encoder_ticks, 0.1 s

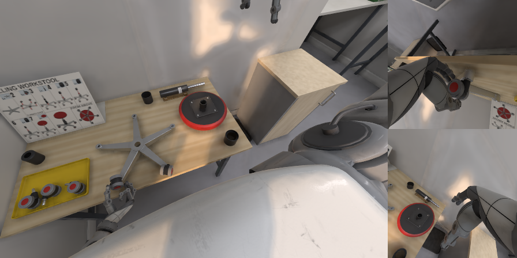R joints 43 95 -6 104 -89 88 -154, 507 -416 1249, 0 0 -100, 100 0 0, 104, tips 9 -10 133, 26 112 135, 7 113 135, -11 43 72. L joints -21 50 -47 112 -81 -20 -21, 368 219 750, 100 1 1, -1 71 71, 59, tips 12 -12 133, 25 -88 136, 7 -87 135, -11 -44 64. Torso joints 728. Base. Head -25 57. Camera 116 -30 1413, 49 -23 -84, -42 -91 0
2535,3133,1975,3237,1039,3045,295,104,9,-10,133,26,112,135,7,113,135,-11,43,72,1808,2618,1513,3327,1121,1824,1811,59,12,-12,133,25,-88,136,7,-87,135,-11,-44,64,728,0,0,2048,1767,2699

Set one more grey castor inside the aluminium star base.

2535,3133,1975,3237,1039,3045,295,104,9,-10,133,26,112,135,7,113,135,-12,43,72,1807,2618,1513,3327,1121,1824,1811,66,12,-10,134,25,-93,136,7,-92,135,-11,-43,70,728,0,0,2048,1767,2699
